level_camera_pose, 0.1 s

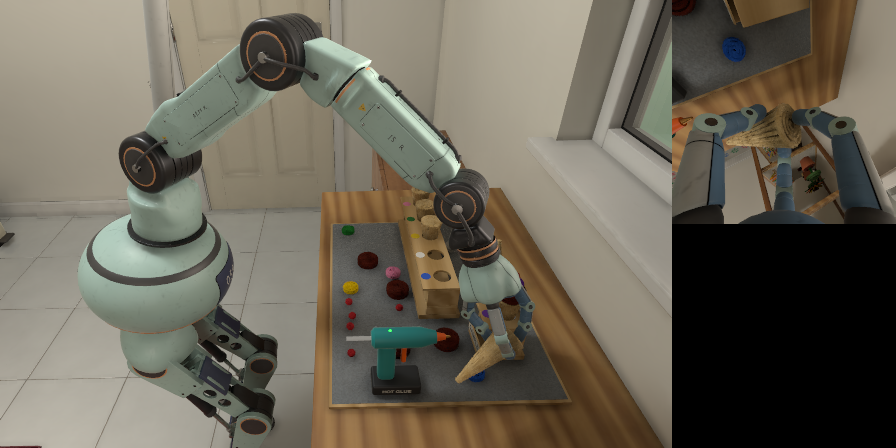R 262 568 501, 34 90 -29, 64 -44 -63, 38, tips 0 -31 146, 16 10 146, -26 16 146. Base. Camera 1487, -2 56 83, 100 3 0
R565642375534590471564456437038t500500500i500500500m500500500 B500500500

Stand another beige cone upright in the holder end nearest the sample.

R566630385554578469549440436023t500505498i494497497m507495498
